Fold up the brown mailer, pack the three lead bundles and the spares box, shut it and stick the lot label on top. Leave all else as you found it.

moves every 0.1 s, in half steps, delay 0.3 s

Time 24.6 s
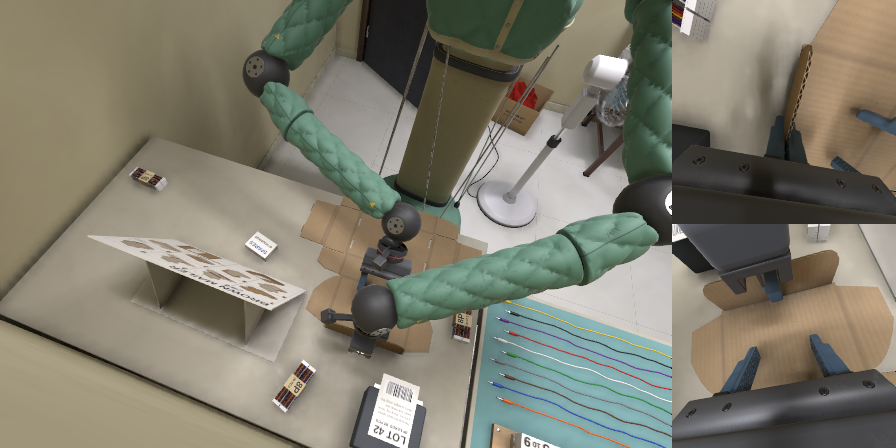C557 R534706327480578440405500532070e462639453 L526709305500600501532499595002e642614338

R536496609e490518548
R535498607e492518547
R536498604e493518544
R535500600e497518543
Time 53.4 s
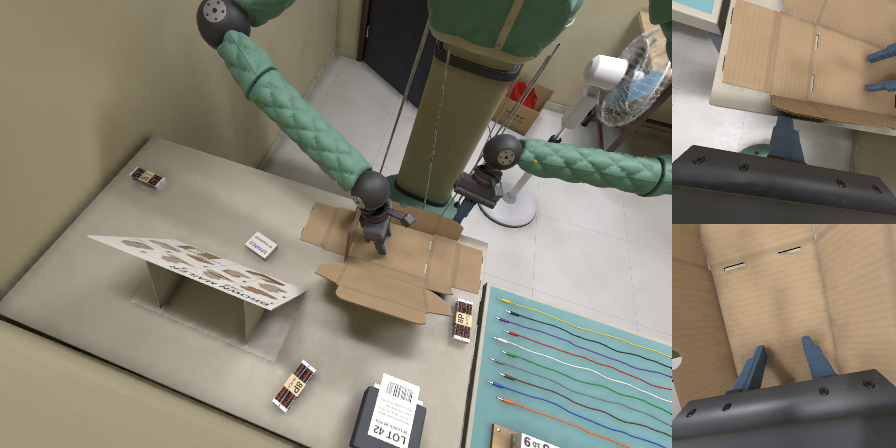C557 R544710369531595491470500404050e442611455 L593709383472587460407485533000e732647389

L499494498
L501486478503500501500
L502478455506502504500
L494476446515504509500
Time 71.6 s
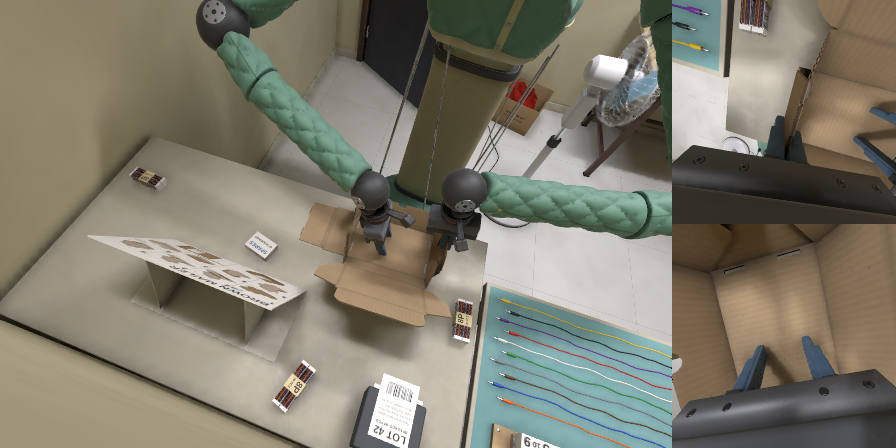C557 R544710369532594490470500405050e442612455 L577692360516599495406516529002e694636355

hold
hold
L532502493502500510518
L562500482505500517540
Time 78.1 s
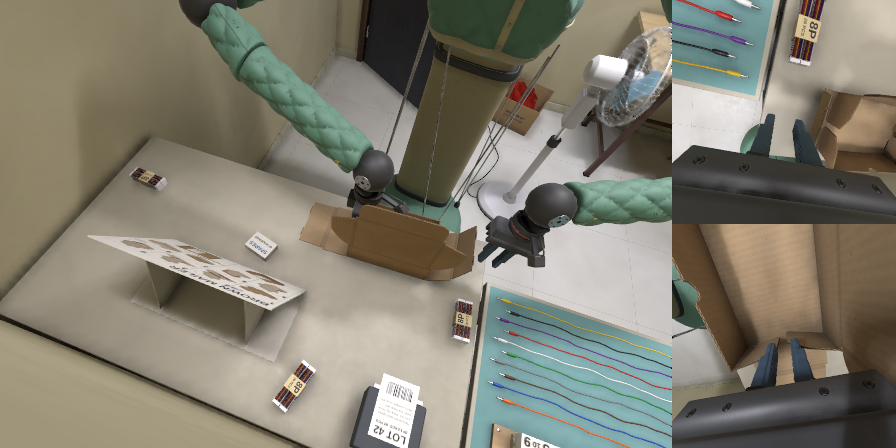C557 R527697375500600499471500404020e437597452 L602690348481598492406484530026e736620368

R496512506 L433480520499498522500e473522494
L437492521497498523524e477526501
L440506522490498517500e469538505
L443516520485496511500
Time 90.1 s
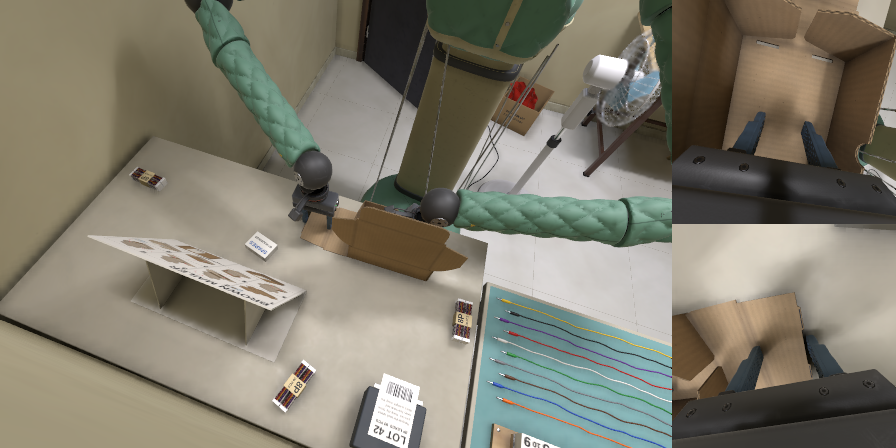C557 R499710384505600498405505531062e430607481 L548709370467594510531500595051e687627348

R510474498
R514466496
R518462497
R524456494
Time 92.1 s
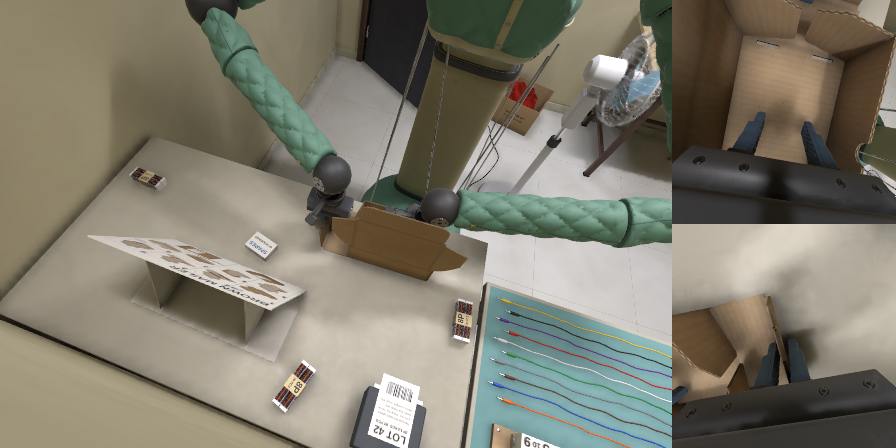C557 R506710382501600500405501531013e433609474 L548709370467594511531500595051e687628348

hold
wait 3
R503482501
R506464499
R514452496501500502500
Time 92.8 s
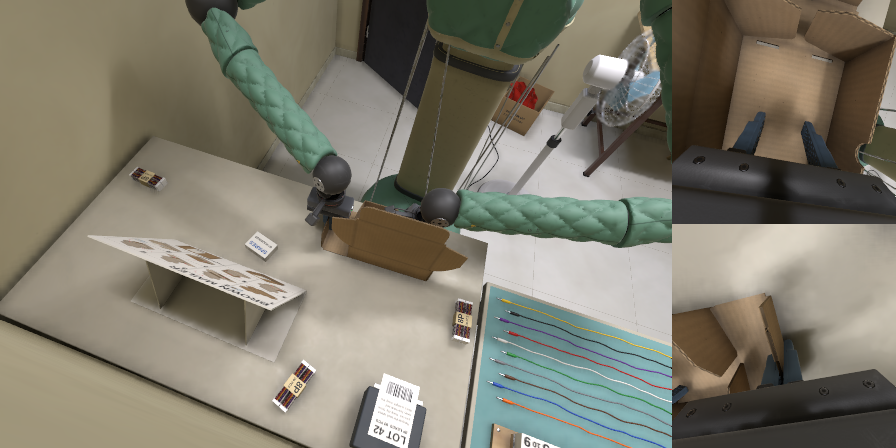C557 R506710382501600500405501531002e433609474 L548709370467594511531500595051e687628348

R522450495500500504500
R529450492501500508500
R536456489503500512500e515488448
R544462485504500514500
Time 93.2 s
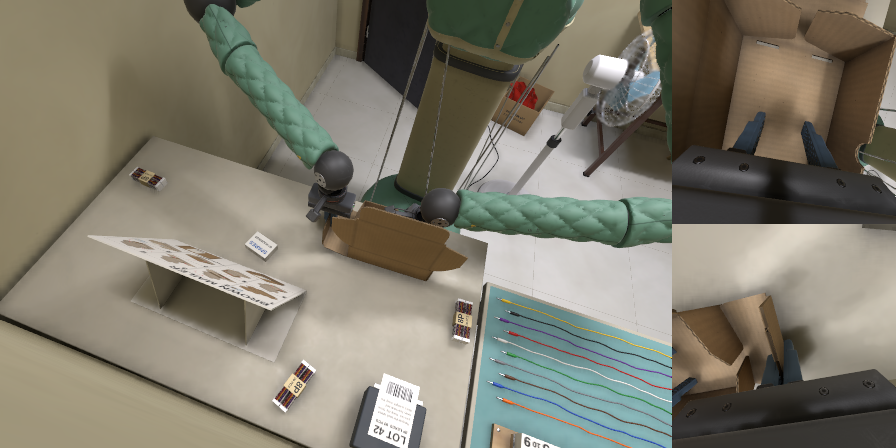C557 R507703381500600500405500531002e432607473 L548709370467594511531500595051e687628348

R550468485504500514500
R554478483504500514500
R550486485504500514500
R535494489
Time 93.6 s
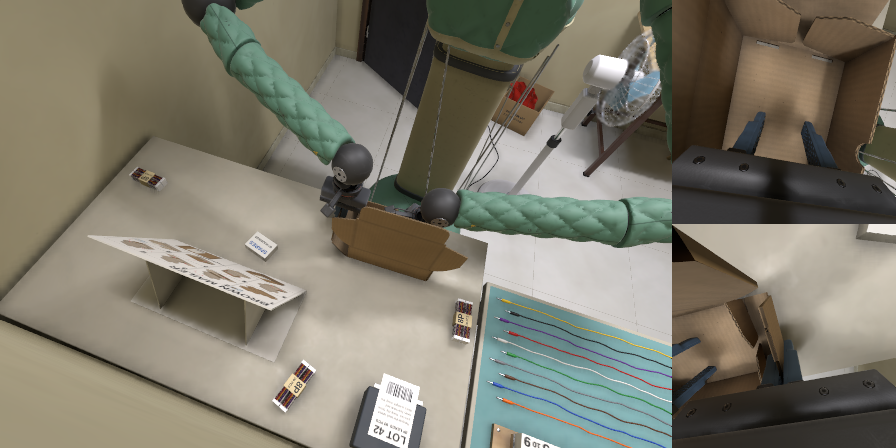C557 R514695379491600503405491531002e436605462 L548709370467594511531500595051e687628348

hold
hold
hold
R475496508497500493523
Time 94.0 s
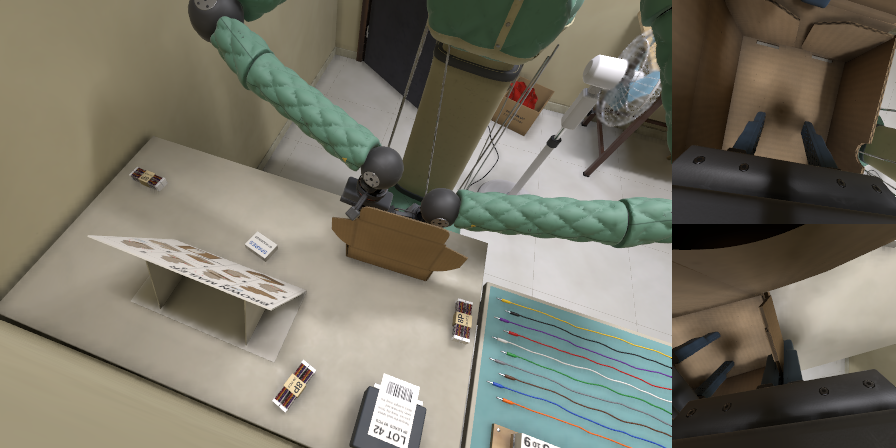C557 R522692377483598505406483530002e440606454 L548709370467594511531500595051e687628348

R451490517495500485540e463482560
R439472520494500481540e452470575
R441454519492500482517
R435450511490500487500
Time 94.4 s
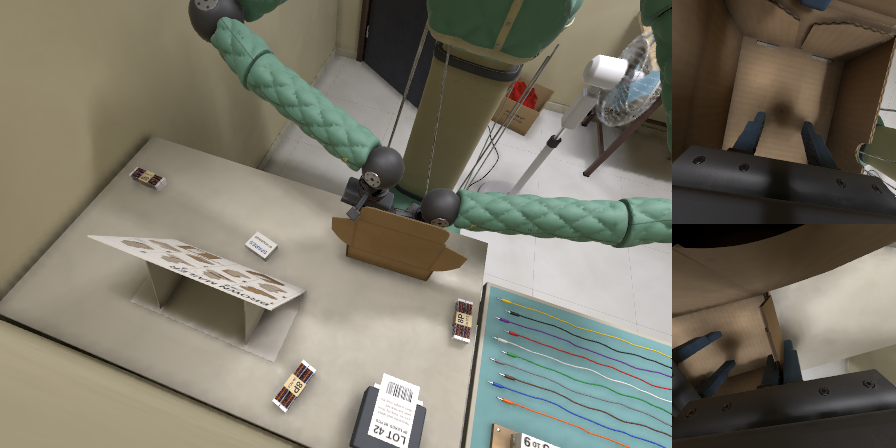C557 R518692378488599504406488530027e436605460 L548709370467594511531500595051e687628348

R427456503488500492486 L504516500
R426476506486500493500
R429498511483500490494
R453532512480500485500e484502570
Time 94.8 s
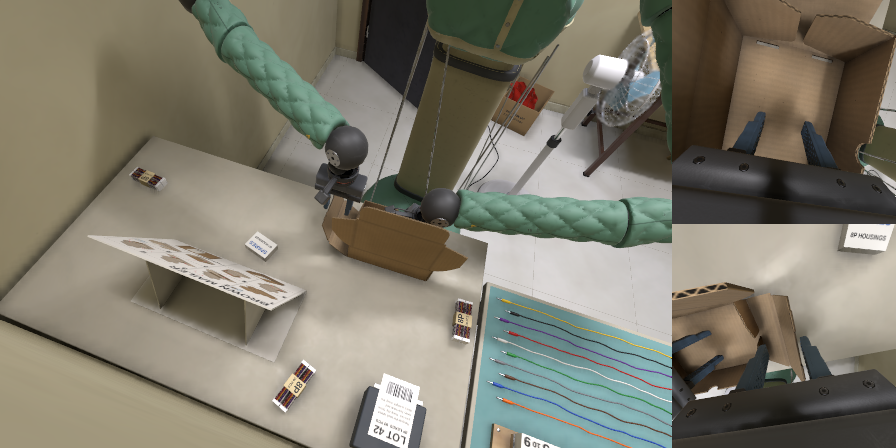C557 R506684380498600498405499531034e428598476 L548709370467594511531500595051e688628348

R485550505481502480505
R524530494484502479500
R552494484488502481520
R567482478486502482500
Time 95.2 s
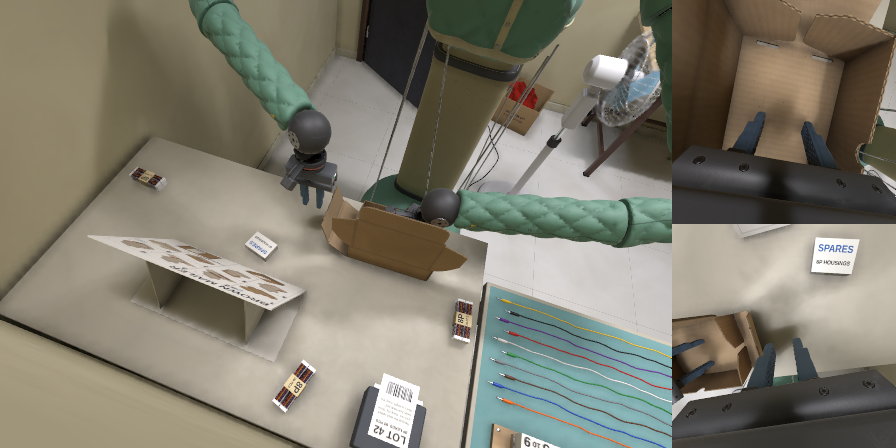C557 R494686382507599486405511530026e424597492 L548709370467594511531500595051e688628348

R567492480484502483513
R563508484481504491500
R555516485480504500500e516534482
R550522485485504505500e518536477
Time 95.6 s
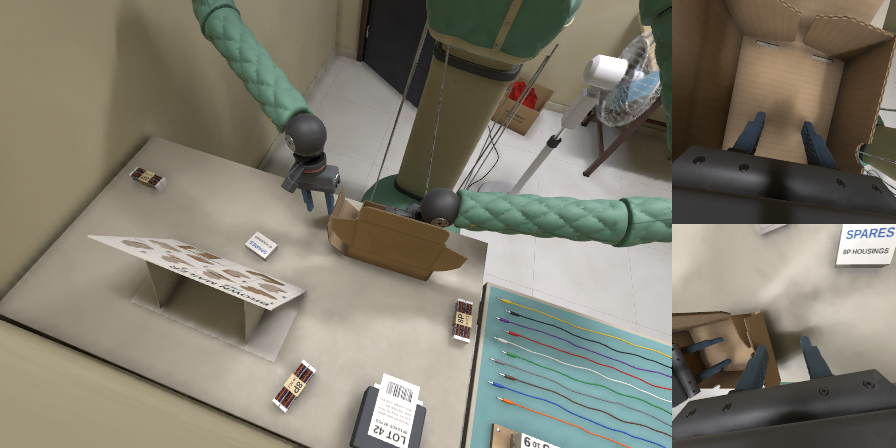C557 R505687378521594474409529530058e425602493 L548709370467594511531500595051e688628348

R546522486486504504497e520536476
R541522489486506504500
R532518493486504502488
R528512494488504497500
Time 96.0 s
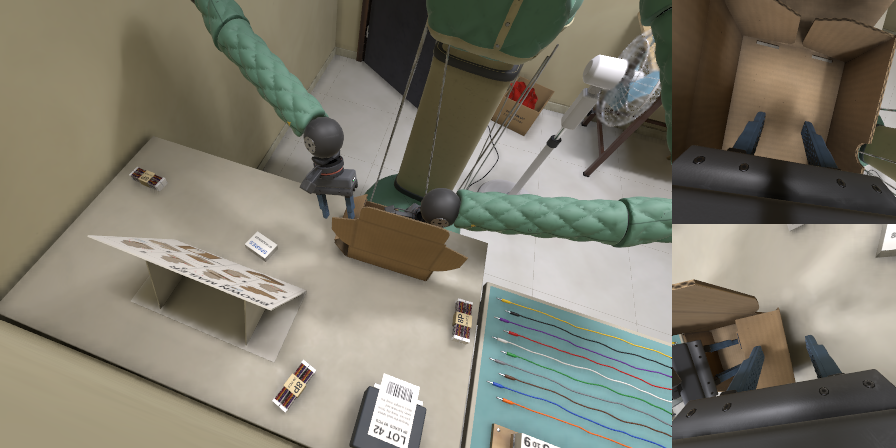C557 R514691375520591464410531529058e428609490 L548709370467594511531500595051e687628348

R525506493488504492491
R525502493488504492500
R525502493489502496500
R520506496491502510500
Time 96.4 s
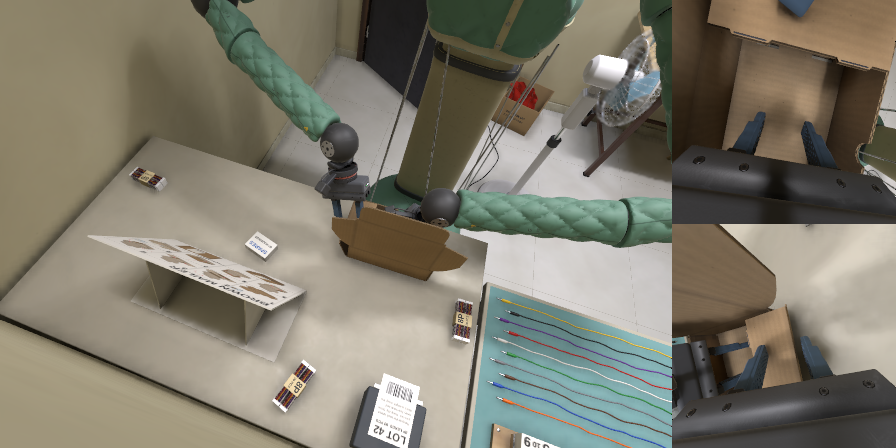C557 R521694373519587454411535529038e431615491 L548709370467594511531500595051e687628348

R510510498494504527500
R506514498494506535500
R503514497493506538500e525530463
R500520496491506539500
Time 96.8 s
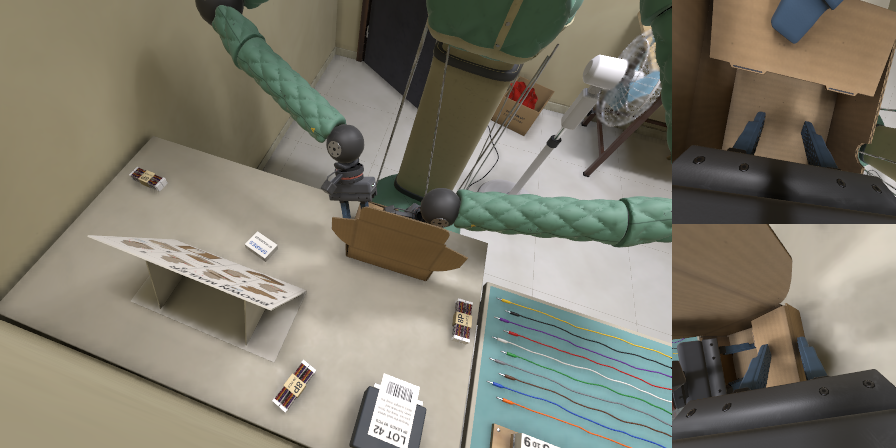C557 R525695372514584447410533528038e434620491 L548709370467594511531500595051e687628348

R497522493487504536500
R496528491484502533500
R495526489483502531500
R497516493489502520500
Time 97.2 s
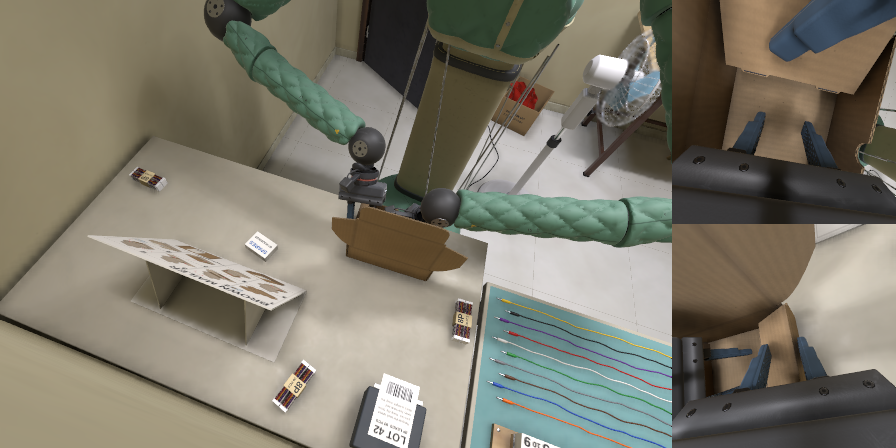C557 R525699371491580441405511530038e439627485 L548709370467594511531500595051e687628348

hold
R498500501
hold
hold
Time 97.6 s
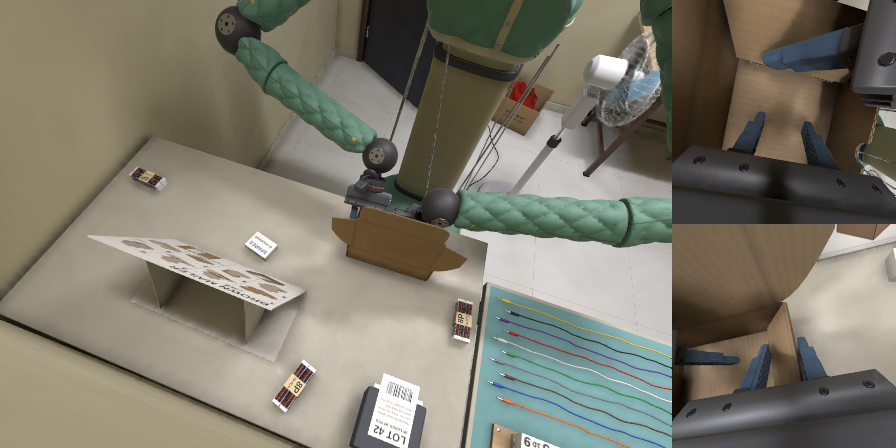C557 R524702369480573435405501530038e443632484 L548709370467594511531500595051e687628348

hold
R496500502498500501492
R490502502
R486502502499500503500e496492500
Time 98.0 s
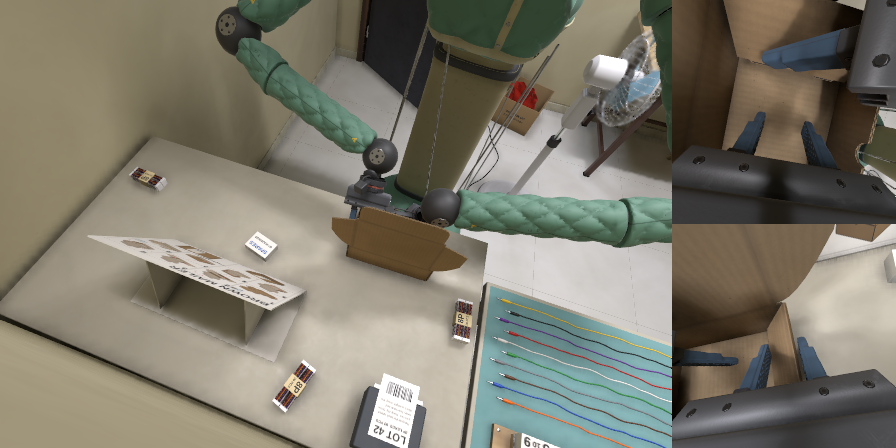C557 R524703369480573435405501530038e443632484 L548709370467594511531500595051e687628348

R484502503499500503492e496492500
R486500502e496494500
R487500501499502503492
hold
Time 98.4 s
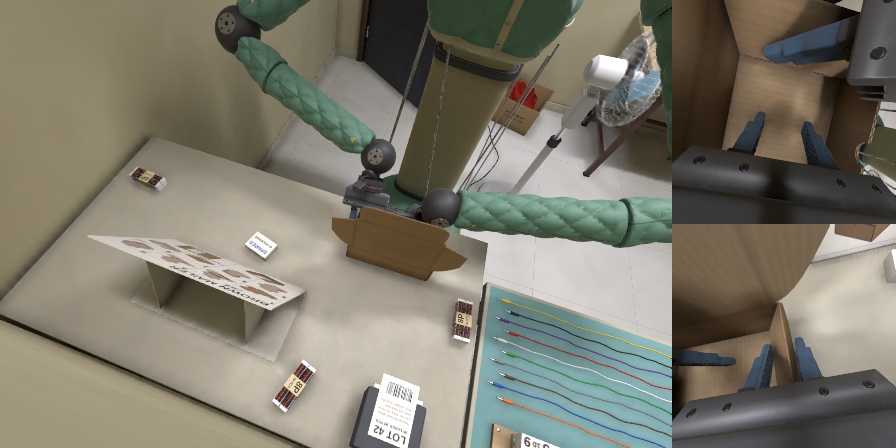C557 R523703369480572434404501529024e442631485 L548709370467594511531500595051e687628348

R492498501499502503492
hold
R496498500499502503493
R496504500
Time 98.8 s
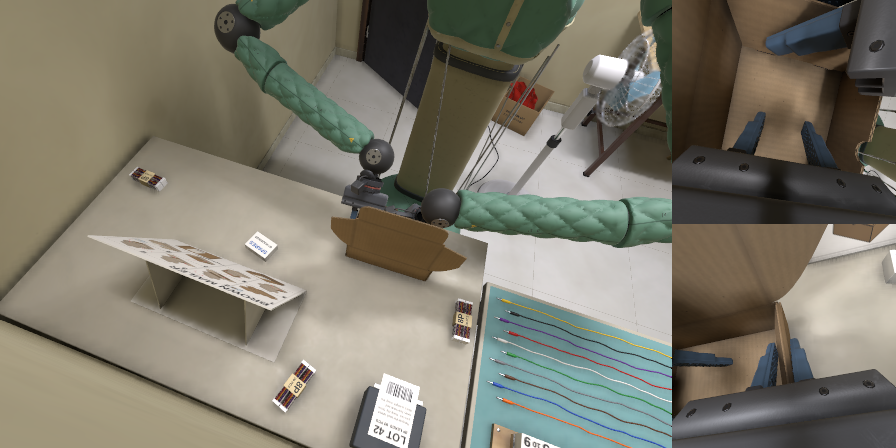C557 R522704370480572434405501530015e442631486 L548709370467594511531500595051e687628348

R497512499
R497520499500500500500
R499528498500500500495
R499532498
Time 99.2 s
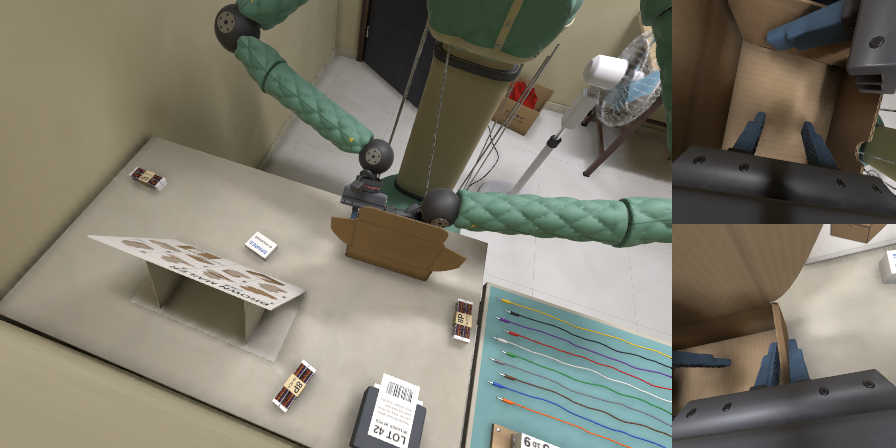C557 R522704370479572433405500530011e442632486 L548709370467594511531500595051e687628348

R501538497
R502538499
R501534497502500499496
R501530497
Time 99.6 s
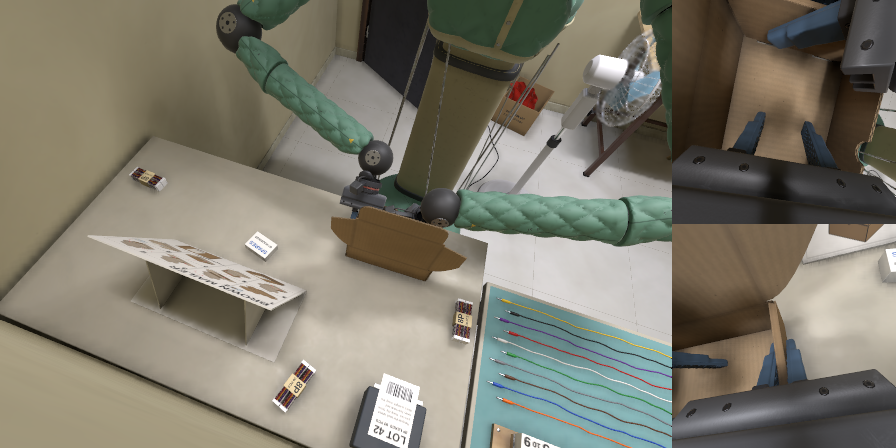C557 R521705370478572434405500531010e442633486 L548709370467594510531500595051e687628348

hold
hold
hold
R500526496496500500510
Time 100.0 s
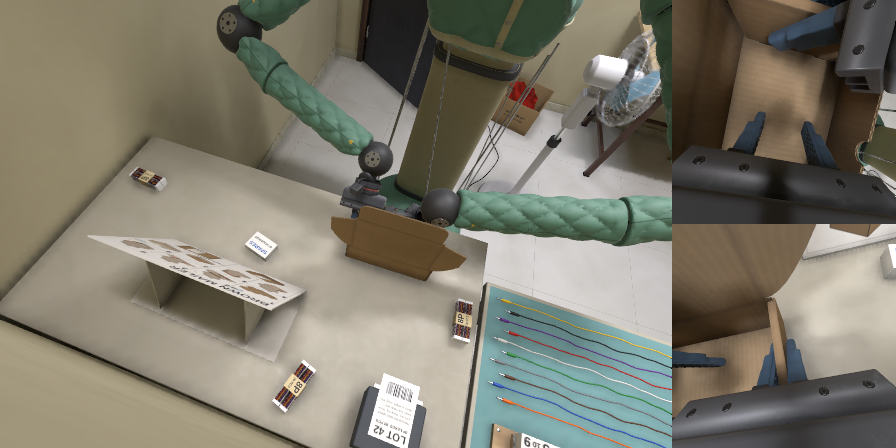C557 R521706370479573435405499531009e442633485 L548709370467594511531500595051e687628348

R500524496496500500517e506508498
hold
R498518496493500505500
R494518496495500519500
R488518498499500529500
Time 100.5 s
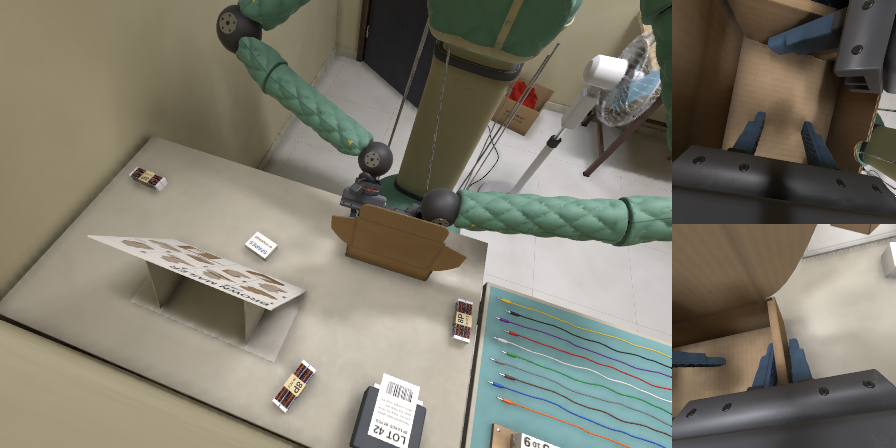C557 R522706370480574436405500531026e442632485 L548709370467594511531500595051e687628348

R492518497498500525500
R496512495 L505508502
R499490494489502500500e500500500 L505468502
R502462495490502491504e490486507 L503418503
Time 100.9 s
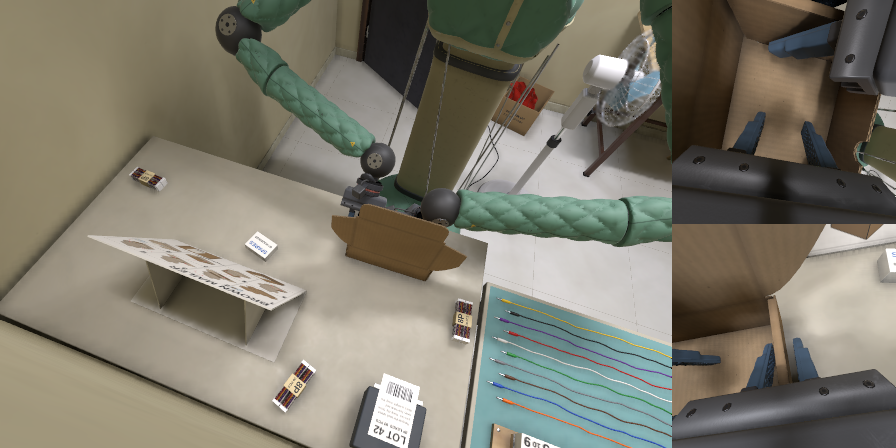C557 R520707371472575439405489529026e443632482 L548709370467594511531500595051e687628348

R506424499501502482500e477466503 L501376502
R506402513513504475507e468448503 L510374502500496500500
R462426527514518477500e465450524 L550408494501478497500
R411466536508532483503e466460552 L592442482503458497504
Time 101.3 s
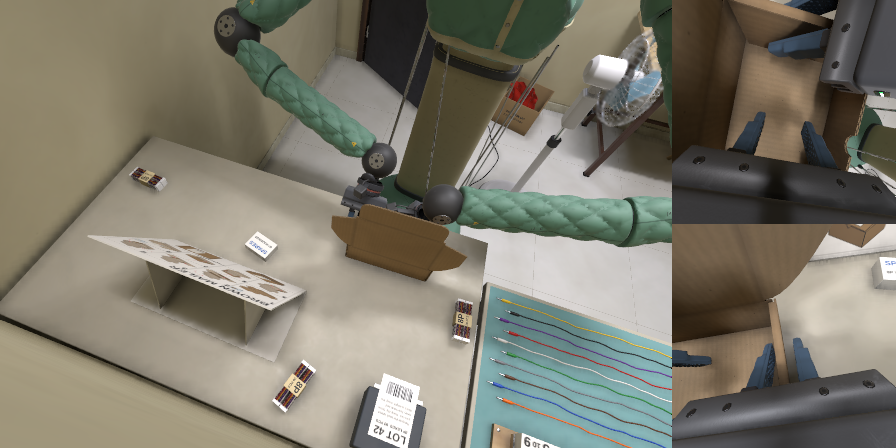C557 R521700370476576439405494530030e441629482 L548696369467594510530500595051e689622345

R381492538506540489500e468468566 L616466467504444494500
R376494536504540489503e470466567 L618472455504440494506
R379496537504540489500e474466561 L611478443504442494500
R374498537504540489503e475466563 L608484432503438492503
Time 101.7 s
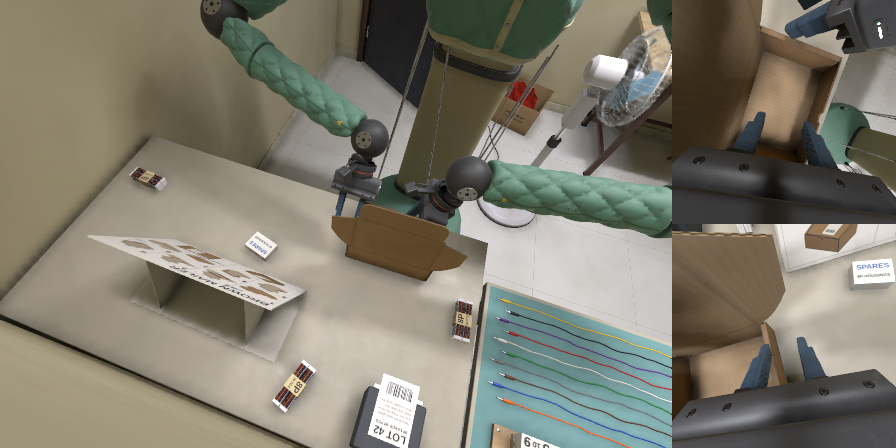C557 R506690376477583449412504547036e433620492 L564681365468595503505498600055e705615346

R379496537504540489500e478466555 L595488422505436491500
R381494538504540489503e481466552 L585494413505434491503
R378494540504540489500e484466548 L567500403503432492500
R378494540506540489503e487468545 L546508404503432492503
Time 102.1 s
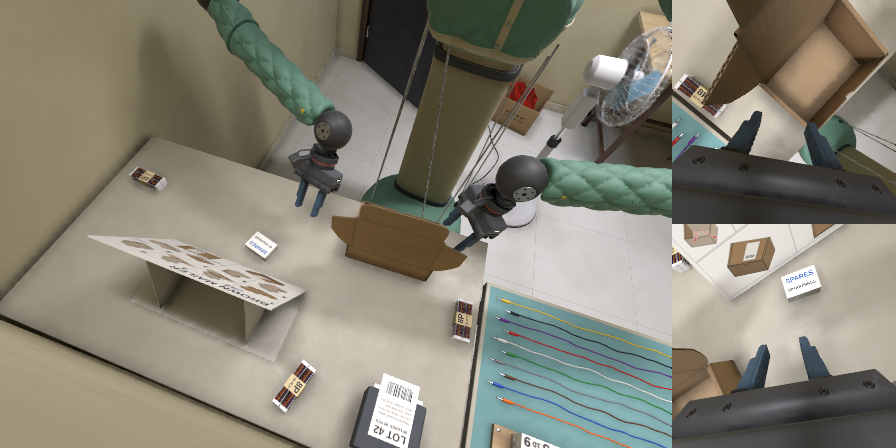C557 R484690382471586458427508568042e427612507 L583678354472596494468496595060e724608353

R381494538506540489500e488468538 L515518404503432492500
R379494537504540489504e489468535 L490526402503432492500
R381496538504540489500 L465538413503438492500
R381494538504540489503 L451552427501446493500
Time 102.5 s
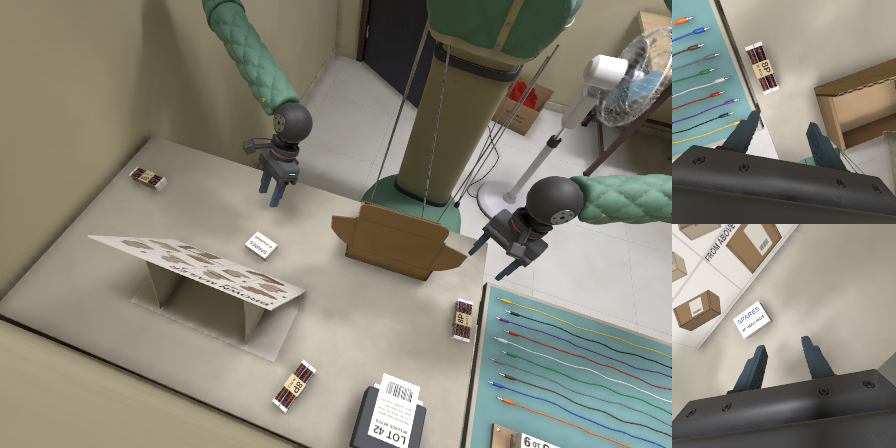C557 R459688390468590470450510586048e424604518 L595678334483598486427497568066e728606354

R384492539504538489500 L460578458500466496500e422552486
R384492539504538489503 L482594484e450546500
R382490540504540489500 L497568499e474530505
R387490540504540489503 L501524502
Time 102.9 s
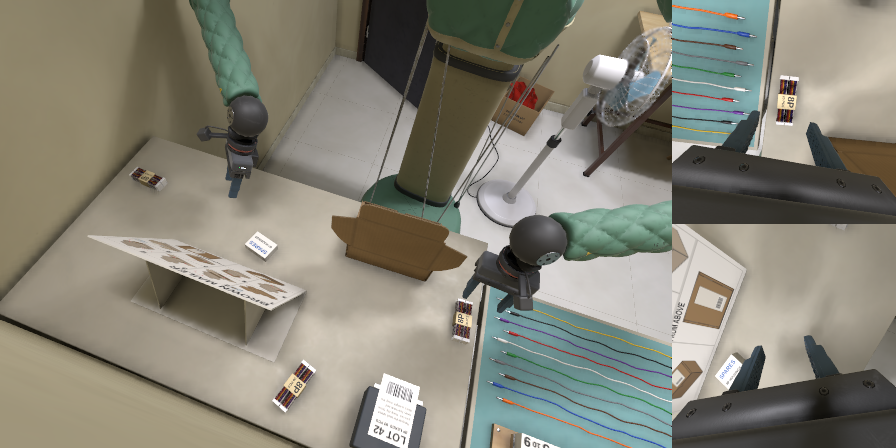C557 R434688397469593482477511597055e422598526 L588688317494599484405500532066e713615350

R386490538505540491500
R386492538507540491503e497496488
R382492536506540489500e497496482
R388492533504538489503
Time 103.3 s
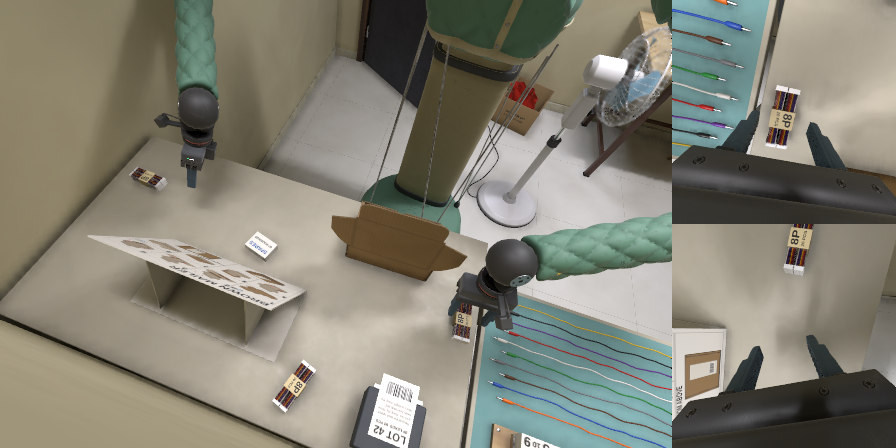C557 R406687407473596495509508599061e421593530 L586699316495598483405500530066e711619351

R399502533504538489500
R411514532505536491500
R443550520503522497500
R472576510
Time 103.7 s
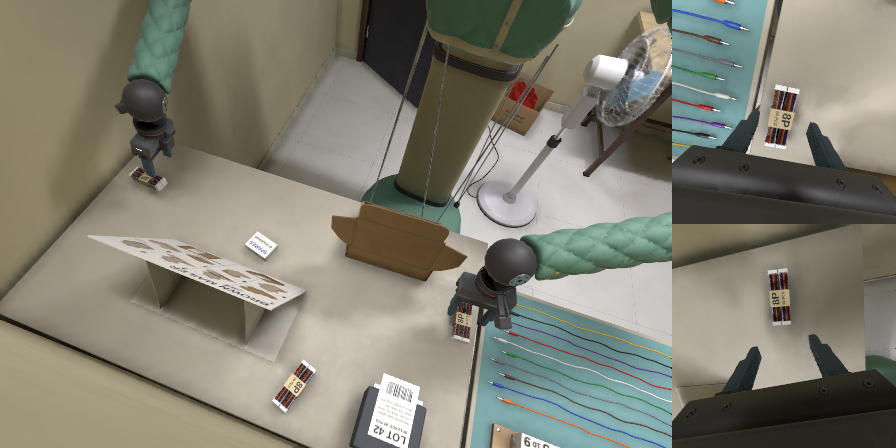C557 R382686414482598505538502593067e421592529 L586699316495598483405500530066e711619351

R495562504
R501522502
hold
hold
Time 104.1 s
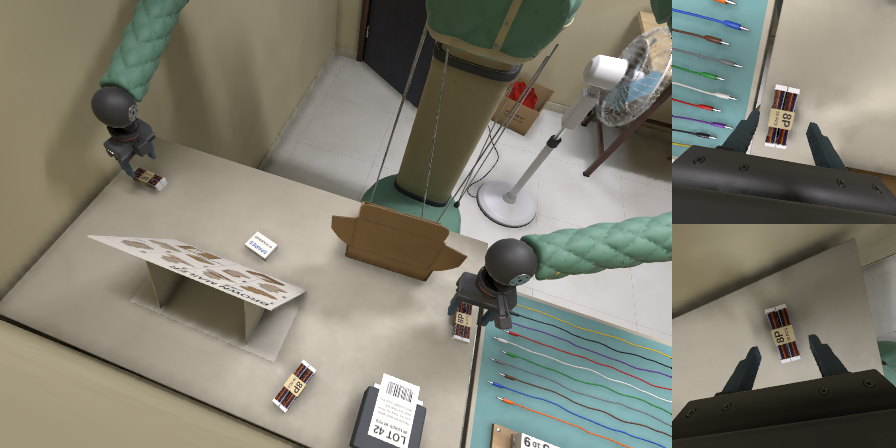C557 R374699416485598508547500588067e422598524 L586699316495598483405500530066e711619351

R503498501
hold
hold
R503496501
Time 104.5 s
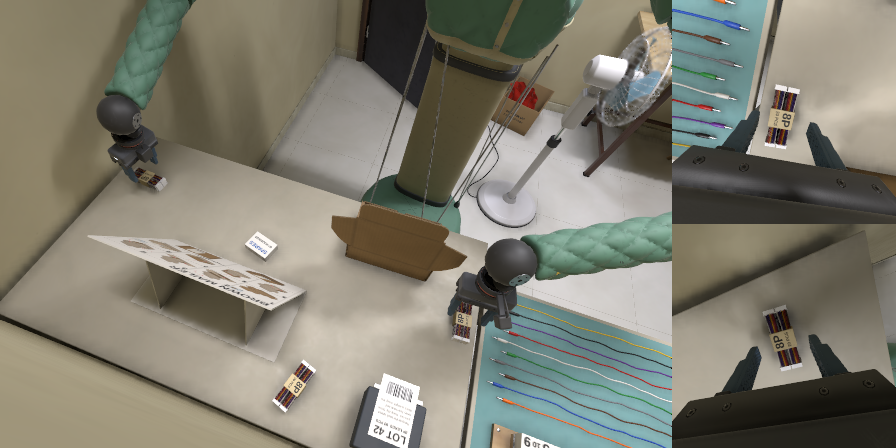C557 R374699417484598508546500589067e422598524 L586699316495598483405500530066e711619351

L504498500
R503494503 L506498499
hold
R503494501
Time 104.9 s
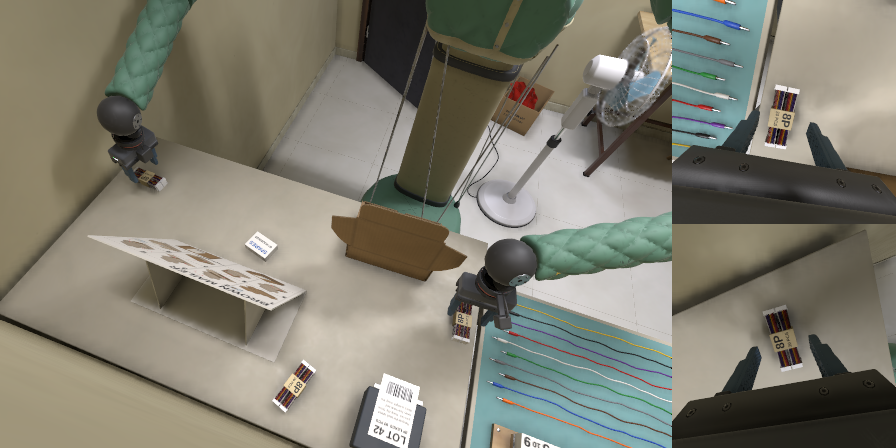C557 R374699417484598508546500589067e422598524 L586699316495598483405500530066e711619351

hold
hold
R502522504500500500490e503514477 L503524501500500500491
R501544506500500500487 L504546498500500500488
R500548504 L504552498
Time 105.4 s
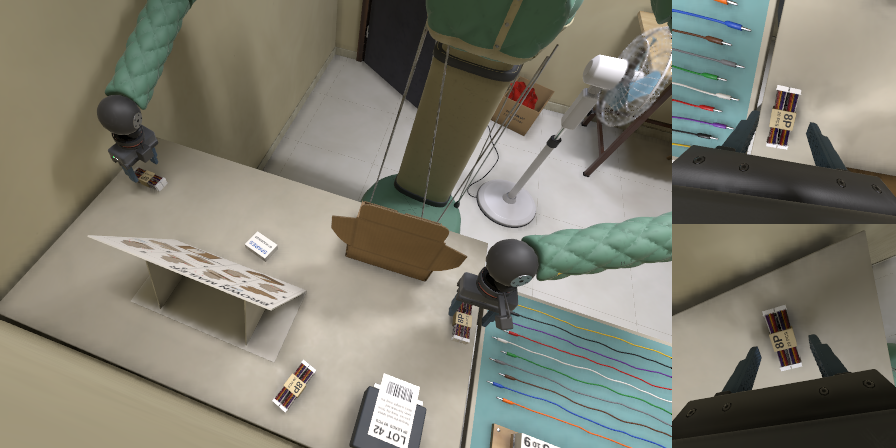C557 R374699417484598508546500589067e422598524 L587699316495598483405500530066e711619351

R501538502 L503540497
R503520501 L503522501
L503506503
hold
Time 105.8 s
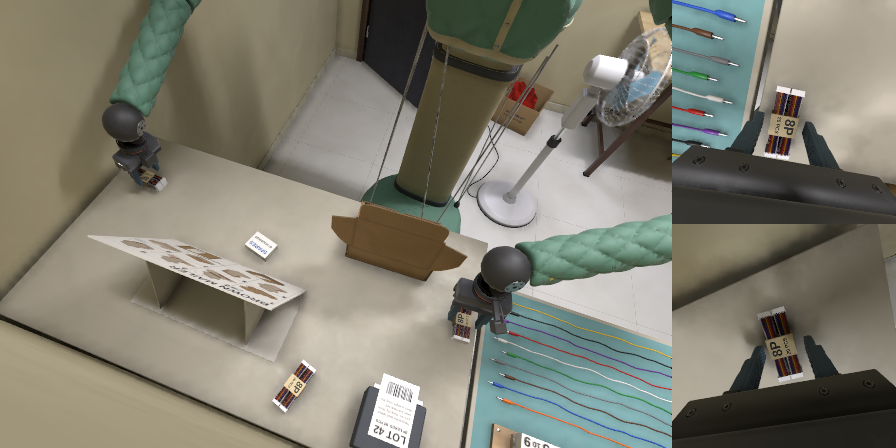C557 R374708417484598508546500589054e423602522 L587708315495599483405500530054e709623352

R503496501500500500478 L503496501498500501478
R503496501
hold
hold
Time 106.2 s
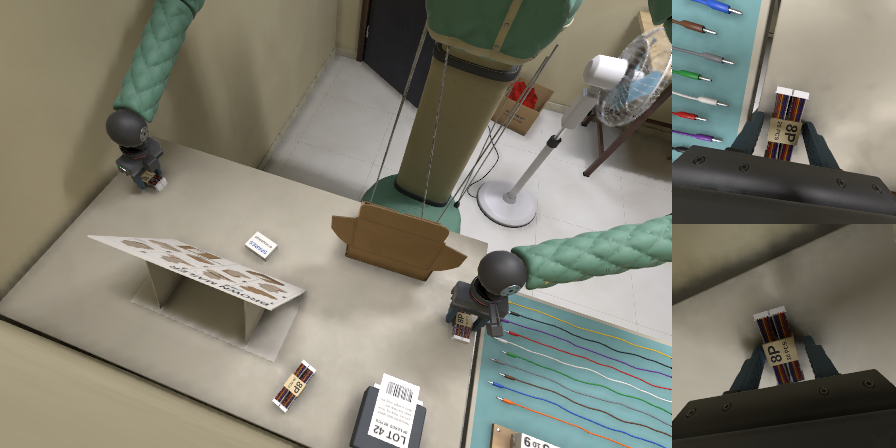C557 R374709417484598508546500589054e423602521 L587710316495598483405500530054e709623353

L503498501
hold
R503488501 L503490501
R503448501 L503452501
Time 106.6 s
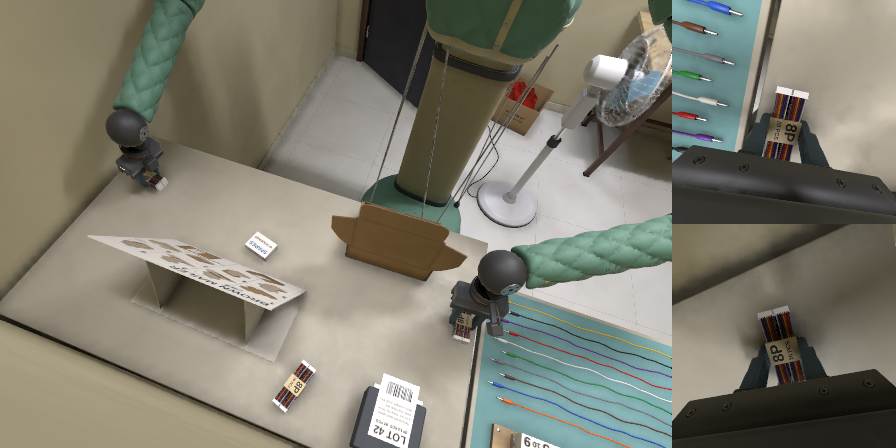C557 R374710417484598508546500589037e423602521 L587710315495598483405500530037e709623353

R501404502 L503406501e503464481
R501376502 L503380501e506454478
R503382503 L503384501e502458480
R503424501 L503426501
R503472501
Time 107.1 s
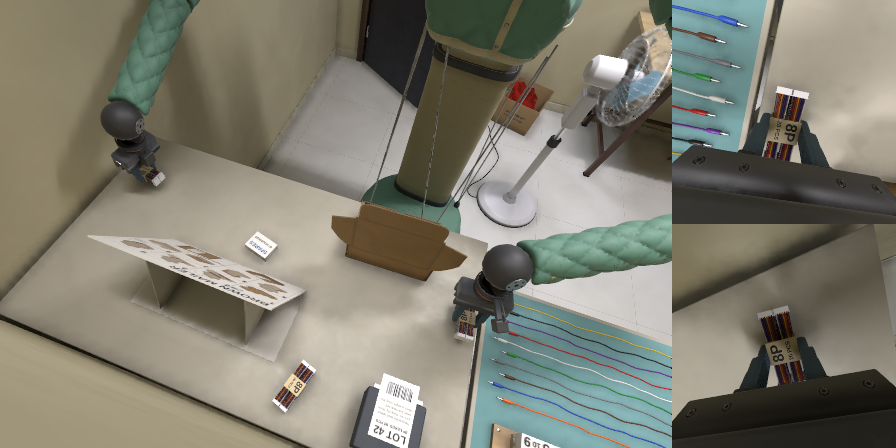C557 R373697417484598508546500589037e422595526 L587697315495598482405500530037e712616350

L501498502
hold
hold
hold
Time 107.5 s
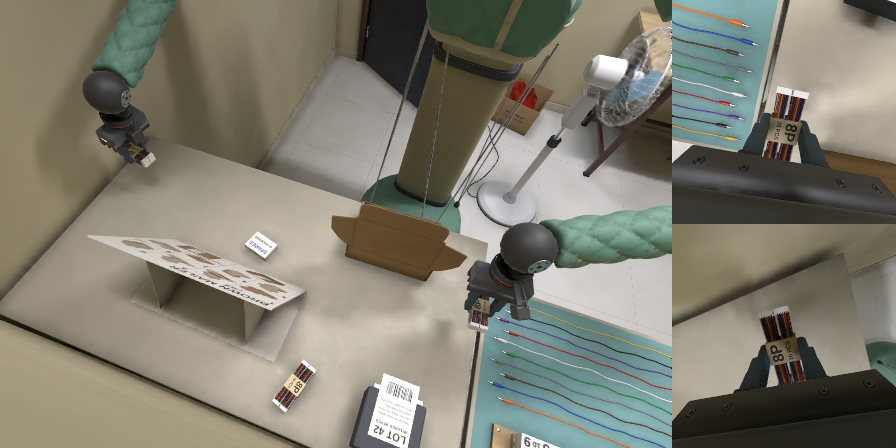C557 R374685417485598508546500589037e421592528 L587685316495598483405500530037e713613349

R504492505 L505496502
L505496502
hold
hold
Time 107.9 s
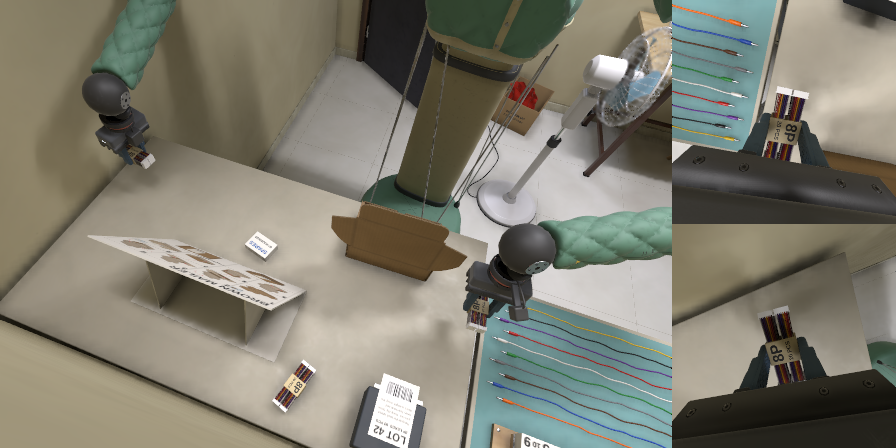C557 R374685417484598508546500589037e421592528 L587685316495598483405500530037e713613349

hold
R551494487500486500500 L525482537
R598494475498474501500 L546464576
R629492470498466501500e500508491 L553458603
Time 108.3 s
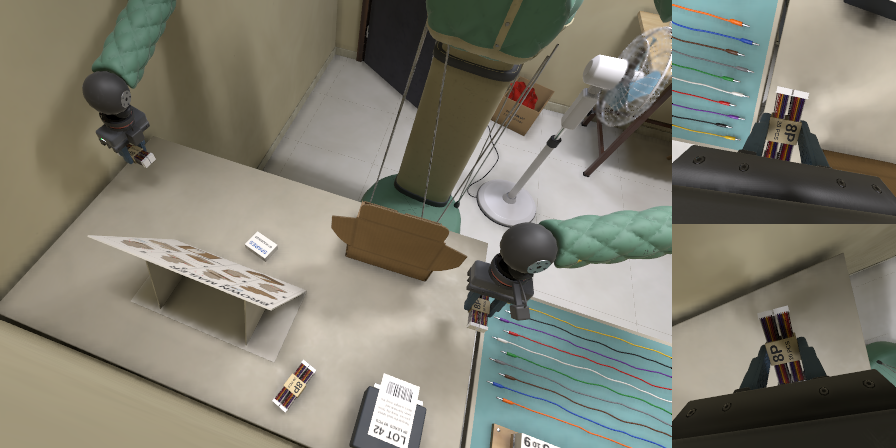C557 R374685418484598508546500589037e421592528 L587685316495598483405500530037e713613349

R626492474500466500500e500508485 L539466611
R623494471502466499500 L514480612
R622498469502466499500 L487492610e480520498
R622496469499466498500 L458506603
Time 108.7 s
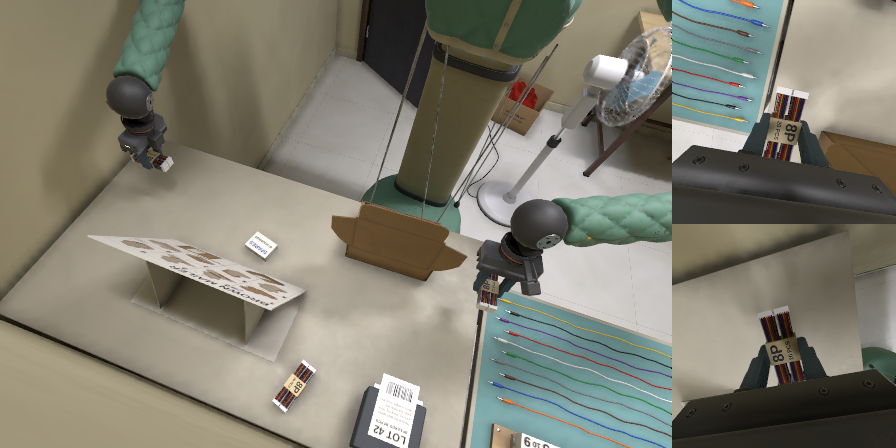C557 R396684412482598504526501596037e421591530 L596678334495598482405500530037e724610354

R623494471499466498500 L435512591
R622494475500466500500 L418518577
R629492475500466500500e503522462 L407518566e391560484
R629492475500466500500e504522455 L400518550e382552484
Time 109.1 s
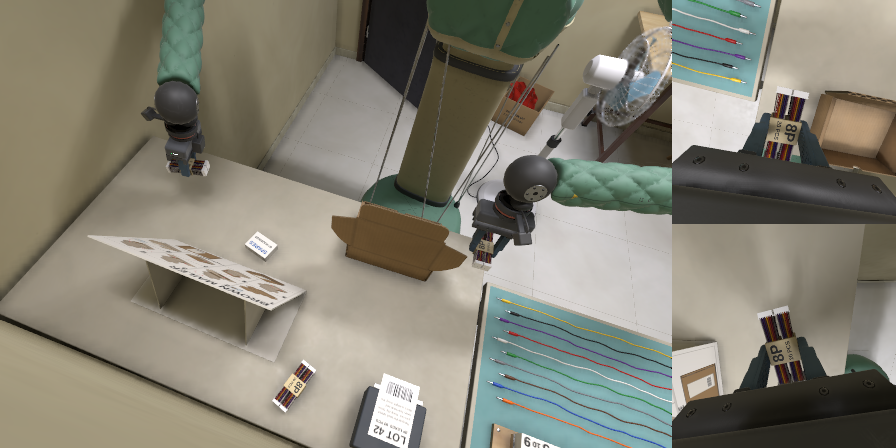C557 R420684406483598500503500600037e421594527 L588679355495598483405501530037e716617353

R626492474500466500500 L402514536501502502500
R624492475500466500500 L441506519
R623492473500466500500 L492496508496500502500
R625492472500466500500e512534436 L552486499494500502500
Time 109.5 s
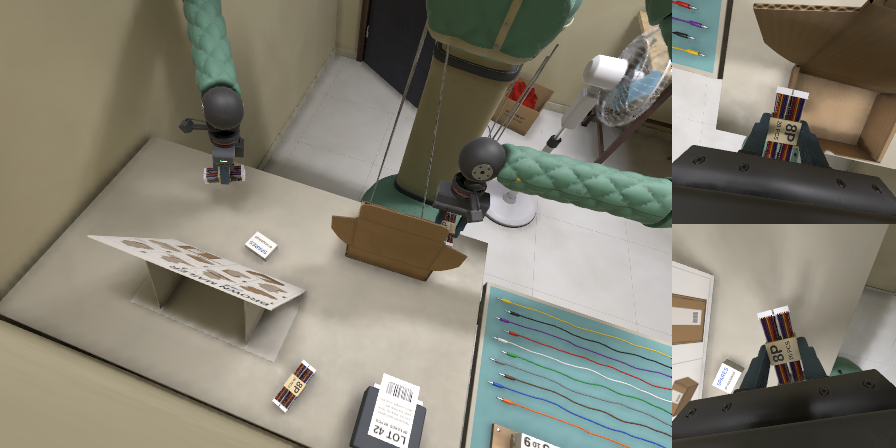C557 R446683400482598496478500597037e422598520 L568683365495598483405500530037e694629351

R625492472500466500500e514534431 L593480494494500502500
R625492472500466500500e518536427 L613478490494500502500
R623496473502466499500e521538423 L616478491494500502500
R619498468500466500500e526540419 L615478489494500502500
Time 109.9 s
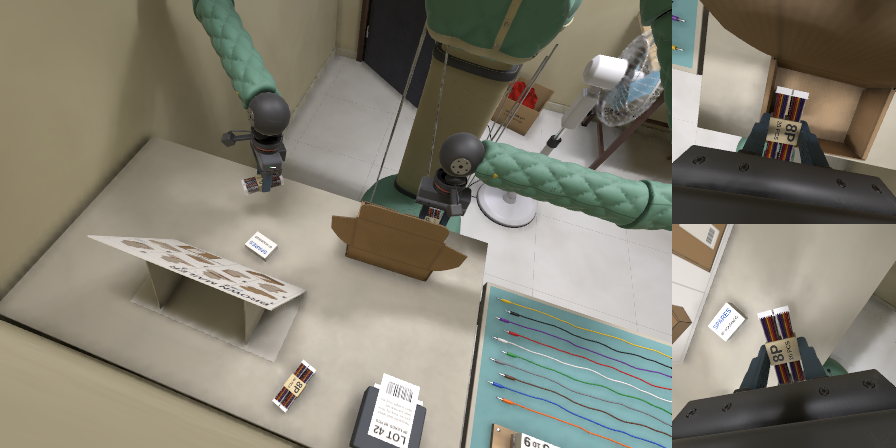C557 R471682394484598492454500589037e424605509 L574681366494598480405500531037e702626352

R622498465499464498500e530540413 L609478490494500501500
R620498465499466498500e535536409 L569484494496500500500
R621500463500466500500e539538405
R619502462500466500500e543536403 L501498502500500500500
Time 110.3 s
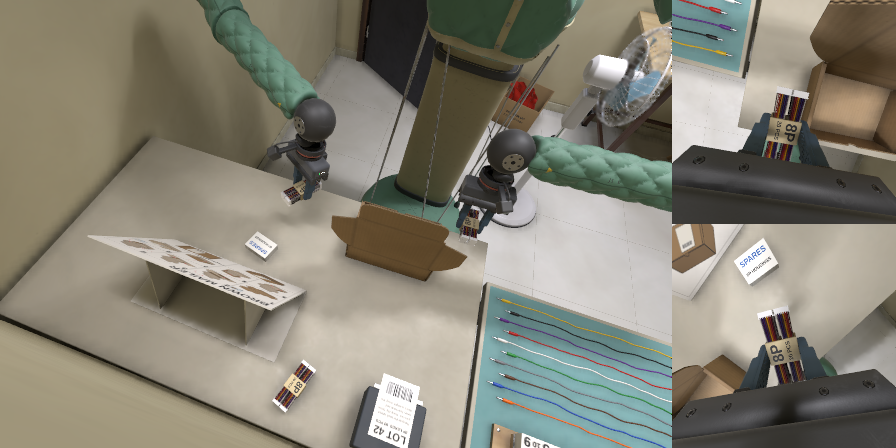C557 R496682388487598488434500575037e429612494 L597677363492597476405500531037e726615357

R617502458499464498500e547532403
R608502458499460498500e547524408
R590510461500458500500e542518421
R562538471500462500500e535520446
